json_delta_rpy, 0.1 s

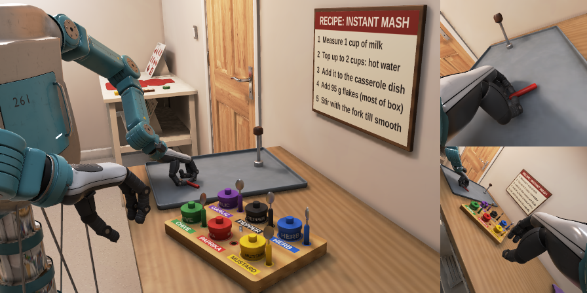R 476 -302 233, 18 30 -94, 47 81 34, 28, tips 15 26 125, 24 68 125, 6 69 125. L 348 368 0, 29 -17 -94, -50 -86 0, 0, tips 18 -35 105, 19 -56 107, 6 -44 68. Base. Camera 762 -817 530, -24 92 -31, 97 23 -5

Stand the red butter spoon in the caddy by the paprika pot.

{"left": {"thumb": {"thumb_x": -0.7, "thumb_y": -1.1, "thumb_z": 0.2}, "index": {"index_x": 0.2, "index_y": 1.0, "index_z": -0.6}}}
